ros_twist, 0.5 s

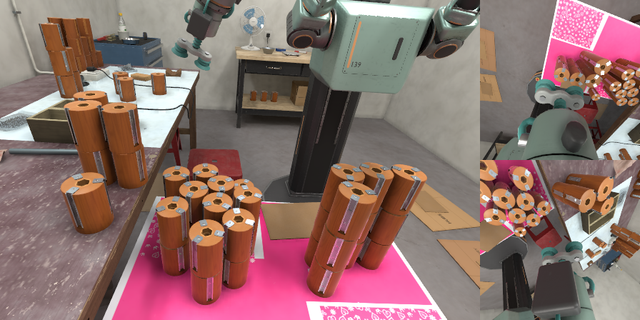R 472 -563 526, -26 -38 -89, -10 -91 41, 40. L 586 -23 546, 0 0 -100, 0 -100 0, 40. Camera 998 -495 611, -86 7 -51, 4 100 7

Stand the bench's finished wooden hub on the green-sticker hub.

right_twist: {linear: {x: 0.162, y: -0.130, z: -0.029}, angular: {x: -0.68, y: 0.19, z: -0.17}}
right_gripper: {position: 0.040}
left_twist: {linear: {x: 0.000, y: 0.000, z: 0.000}, angular: {x: 0.00, y: 0.00, z: 0.00}}
left_gripper: {position: 0.040}
